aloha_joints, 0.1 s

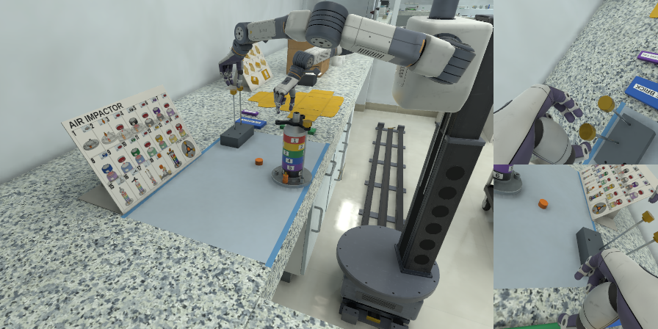R joints 76 48 -89 107 70 -48 15, 540 -110 113, 0 0 -100, 66 75 0, 37, tips 15 11 125, 15 82 125, 6 44 74, -10 40 66, -21 39 60. L joints 106 9 -118 52 118 -44 2, 736 6 248, -1 0 -100, -81 59 0, 38, tips 15 -20 124, 23 -73 125, 6 -73 125, -10 -40 66, -22 -39 60. Torso joints 699. Base. Camera 390 1183 567, 21 -84 -49, -97 -24 0
[1.855, 0.149, -2.064, 0.914, 2.056, -0.766, 0.034, 0.39, 0.015, -0.020, 0.124, 0.023, -0.073, 0.125, 0.006, -0.073, 0.125, -0.010, -0.040, 0.066, -0.022, -0.039, 0.060, 1.333, 0.837, -1.545, 1.875, 1.219, -0.841, 0.257, 0.38, 0.015, 0.011, 0.125, 0.015, 0.082, 0.125, 0.006, 0.044, 0.074, -0.010, 0.040, 0.066, -0.021, 0.039, 0.060, 0.699, 0.000, 0.000, 0.000]

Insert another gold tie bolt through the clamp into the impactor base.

[1.846, 0.137, -2.067, 0.891, 2.048, -0.762, 0.041, 0.39, 0.015, -0.021, 0.124, 0.023, -0.072, 0.125, 0.006, -0.073, 0.125, -0.010, -0.040, 0.066, -0.021, -0.039, 0.060, 1.333, 0.837, -1.545, 1.875, 1.219, -0.841, 0.258, 0.38, 0.015, 0.011, 0.125, 0.015, 0.082, 0.125, 0.006, 0.044, 0.074, -0.010, 0.040, 0.065, -0.022, 0.039, 0.059, 0.699, 0.000, 0.000, 0.000]
